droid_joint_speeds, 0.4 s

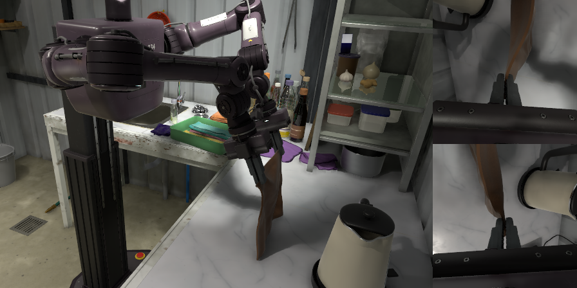R joints 104 28 -104 103 -73 -14 73, 549 -78 242, 42 1 -91, 91 2 42, 4. L joints 116 28 -120 108 -62 -8 78, 545 109 243, 43 1 -90, -90 -2 -43, 3. Torso joints 773. Camera 753 -802 676, -38 83 -42, 90 44 5

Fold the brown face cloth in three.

[0.09, 0.04, -0.17, 0.53, 0.00, -0.11, 0.47, 1.00, -0.02, 0.08, 0.01, 0.49, -0.09, -0.21, 0.37, 1.00, -0.001]
